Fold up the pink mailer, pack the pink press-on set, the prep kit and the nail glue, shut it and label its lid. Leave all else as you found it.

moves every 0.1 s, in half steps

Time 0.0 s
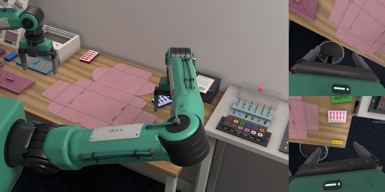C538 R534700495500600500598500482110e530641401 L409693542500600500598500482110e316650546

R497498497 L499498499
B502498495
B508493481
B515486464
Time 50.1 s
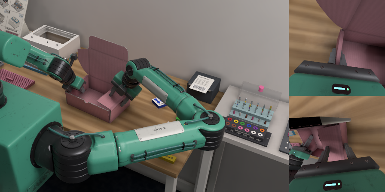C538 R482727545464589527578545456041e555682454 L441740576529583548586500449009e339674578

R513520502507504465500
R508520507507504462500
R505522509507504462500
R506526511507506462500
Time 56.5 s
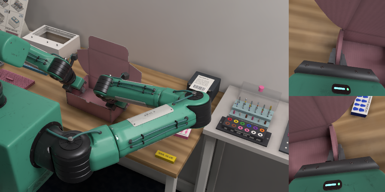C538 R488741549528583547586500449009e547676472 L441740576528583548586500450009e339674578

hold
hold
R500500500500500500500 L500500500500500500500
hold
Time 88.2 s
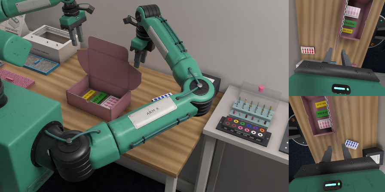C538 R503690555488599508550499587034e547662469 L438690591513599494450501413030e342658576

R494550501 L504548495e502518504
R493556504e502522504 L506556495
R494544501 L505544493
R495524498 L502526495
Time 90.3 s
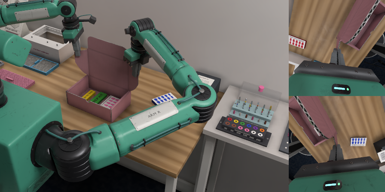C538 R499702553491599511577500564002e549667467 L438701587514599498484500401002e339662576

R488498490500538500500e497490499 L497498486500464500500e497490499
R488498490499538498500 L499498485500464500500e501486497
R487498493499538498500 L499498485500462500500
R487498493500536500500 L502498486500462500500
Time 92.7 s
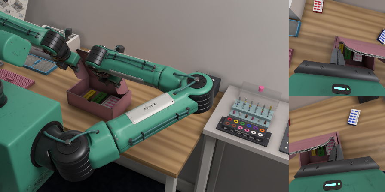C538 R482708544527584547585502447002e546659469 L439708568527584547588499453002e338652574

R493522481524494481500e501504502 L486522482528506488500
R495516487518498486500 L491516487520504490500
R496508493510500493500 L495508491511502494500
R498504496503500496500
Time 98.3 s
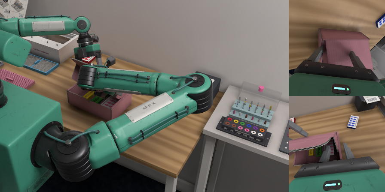C538 R480710538535571561586500450044e546659470 L453719575521586453582458460090e351672578

R490442463488502506500
R509444461480502510500
R533448465473500514500e527478434
R545450470471500517500e527484430
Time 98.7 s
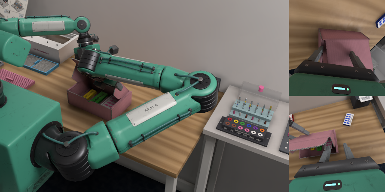C538 R482698530530581550586499449044e548653461 L453719575521586453582458460090e351672578

R542450481469500518500e520492447
R529446496469500518500e506492477
R515442515469500518500e492484506
R498444530469500518500e478478536
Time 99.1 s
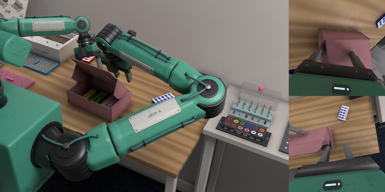C538 R489687529517594530586500450044e550650455 L453719575521586454582458460090e351672578

R484446542469502518500
R461458550472502515500
R433476553477500512500
R415494553484500508500
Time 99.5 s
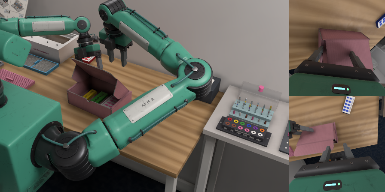C538 R481678540505600509586500449044e541645470 L453719575521586453582458460090e351672578

R410504552488500506500e435490583
R415516544490500507500
R429530532494500505500
R448542521
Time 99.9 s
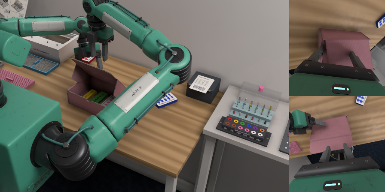C538 R463681550500600500586500449044e528645486 L453719575521586454582458460090e351672578

R465546511
R481536503500500500500
R493516499
hold
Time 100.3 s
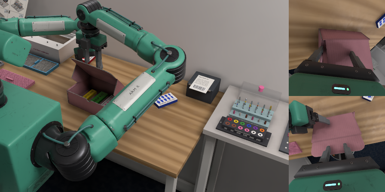C538 R458689551500600500586500449044e526648490 L453719575521586454582458460090e351672578

R501498497
hold
hold
R495504496 L495516496
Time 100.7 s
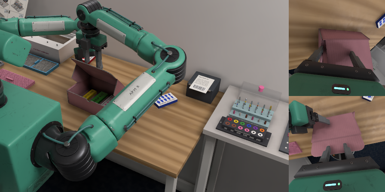C538 R458689551500600500586500449044e526648490 L453719575521586454582458460090e351672578

R488510490500502500500 L495518496
R476524479
R466538468e500510504
R461550464e499514507
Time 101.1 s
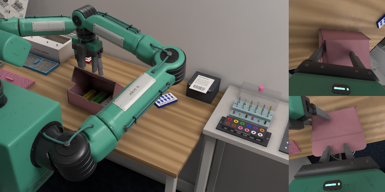C538 R453694547500600500586500448044e526649491 L453720575520586454582459460089e351672578

R459558465e496524513
R458564468e493528517
R459566474e491528518
R465566480
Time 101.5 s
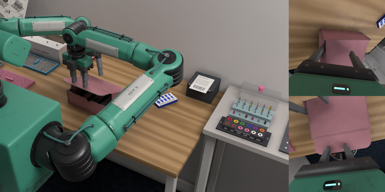C538 R445708540500600500586500448044e525654494 L453720575520587454582460460089e351672578

R472566485
R481566490
R488562495
R492560493
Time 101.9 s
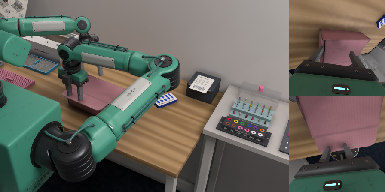C538 R440720538500600500586500448044e523661497 L453720575520587454582459460089e351672578

R493558490
R495554491
R496554493e498524505
R497554495
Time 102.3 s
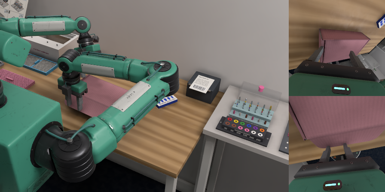C538 R439733537500600501586500448044e523667499 L453720574520587454582459460089e351672578

R499546498
R506524508
R511496517
R513476520
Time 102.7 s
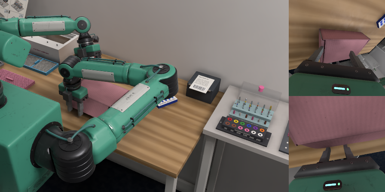C538 R439739538500600499586500449044e523670499 L453720575520587454582459460089e351672578

R514464522
R513460520
R512462519
R512458519
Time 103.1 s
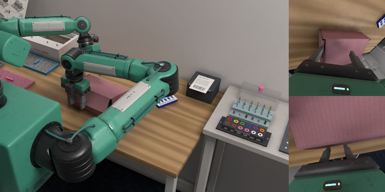C538 R442732541500600499586500449044e523667498 L453720575520587454582459460089e351672578

R513458520
R514468522
R515482524
R515492524
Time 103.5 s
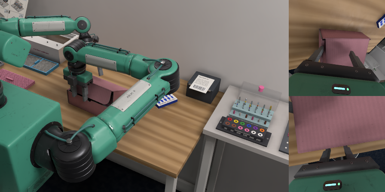C538 R444726545500600499586500449044e523664498 L453720575520587454582459460089e351672578

R514498522
R510508515
R505514506
hold
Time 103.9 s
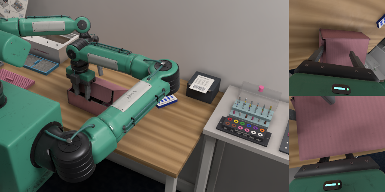C538 R446726548500600500586500449044e523665498 L453720574520587454582459460089e351672578

hold
L500500496499504519500
L505484493499510541500
R503510501 L517470485499514550500e619456481
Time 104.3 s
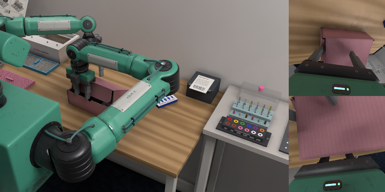C538 R446726548500600500586500449043e524665498 L454719574506588454586472456090e360669578

L518470475499514550500
L515490463499510541500
L508514460497508529500
L500520470497504515500
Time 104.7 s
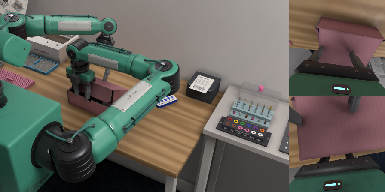C538 R446726548499600500586500449043e523665498 L457717567474585453586498449090e380665573

L496516484
L496516488500500500500
R501506497 L495518491
R496492479e501490497 L497514495
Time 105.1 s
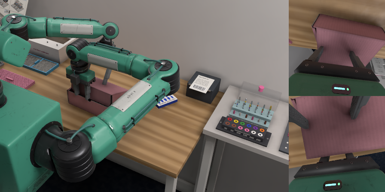C538 R446726548500600500586500449044e524665498 L456719565472584453586500449090e380666573

R497474459501498497500e506478490 L497514495
R525458449503492492500e525468471 L497510495
R559456445504486487500e540466455 L497508495
R586464453504480482500e549470443 L497512495
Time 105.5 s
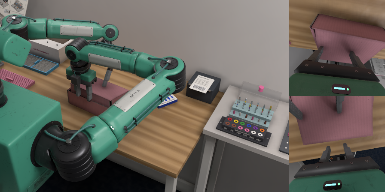C538 R451720538505600502589496454044e529659491 L456721564472584453586500449090e380667573

R599468464505478479500e552470435 L497514495
R603472469505478479500 L497518495
R604472471505476479500 L497518495
R606474479506474477500 L498516496
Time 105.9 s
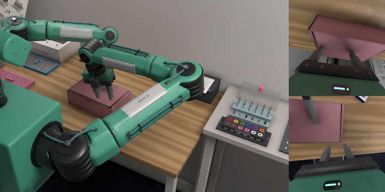C538 R471714532518598508593486467044e541654476 L456723564472584453586500449090e379668573

R608478487507474474500 L498514496
R609484502507470469500e534492435
R609490515508466469500e526496441 L498512496
R606496531509464466500e526504446
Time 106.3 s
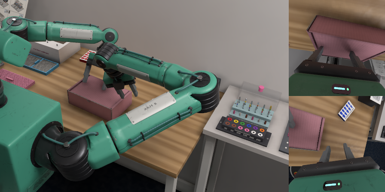C538 R498710531536591521593465490044e549652460 L456725564472584453586500449090e380669574

R603500539509464466500e523510452
R603502546511464465500e520514456
R602502549511462465500e520520456
R600502549511462465500e519520454
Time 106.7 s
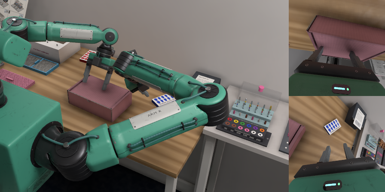C538 R521710541550577539581442511044e554655449 L456725564472584453586500449090e380669574

R598502550511462465500e517522455
R596504547512460462500e520526447
R597508540514456461500e520532438
R593514526515452456500e520542426
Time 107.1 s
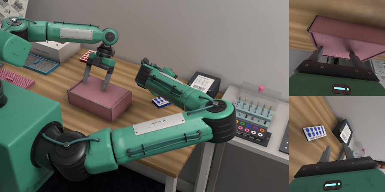C538 R543712550554558561555421527044e558660437 L456725564472584453586500449090e380669573

R582520511515452456500e515546425
R564522498513456460500
R545522492510462468500
R522512495506478481500
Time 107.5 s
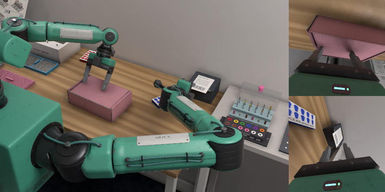C538 R558716551545537582519407531044e560669421 L456725564472584453586500449090e379669574

R505504497
R498498501
hold
hold
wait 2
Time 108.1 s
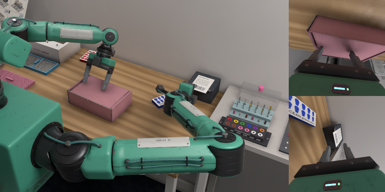C538 R559717550543535583516406531044e561670419 L456725564472584453586500449090e380669573

R498498501
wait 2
R503502510500500500492 L495482498504500498500e497480499
R510506520 L489458501507500496500
R514508527 L475450508517500489500
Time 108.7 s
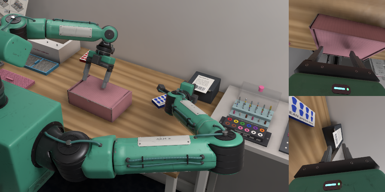C538 R561718553543535583516406531036e561670421 L455721564473585455586500449090e378665573

R516508530 L461464516527500483500
R515508533 L454478520533500481500
R515510533 L456486519533500481500
R514510527 L457486518531500482500
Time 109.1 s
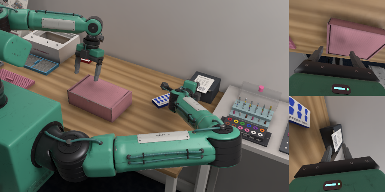C538 R564721560543535583516406531036e560671428 L447715568485596476586500449090e361657575

R509506522 L459486517531500482500
R509504518e498498526 L458486515529500483500e428478497
R506504515e497498524 L463488515526500484500e438478494
R502502508e498500514 L476492510517500489500
